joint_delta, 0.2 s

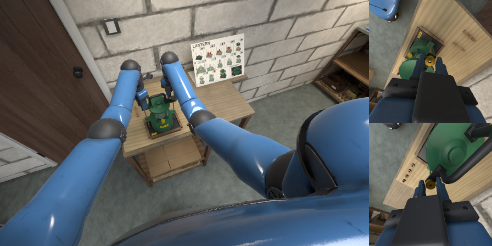R joints -3 46 60 0 -106 -134, 683 -186 237, 0 0 -100, 68 73 0, 30. L joints -21 60 33 0 -93 134, 685 -22 238, -1 0 -100, 92 39 0, 30. Torso joints 791. Base. Camera 97 -26 885, 52 -20 -83, -36 -93 0

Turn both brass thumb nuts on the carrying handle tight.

R500501499500500225500 L501497504501499774500 B500500500
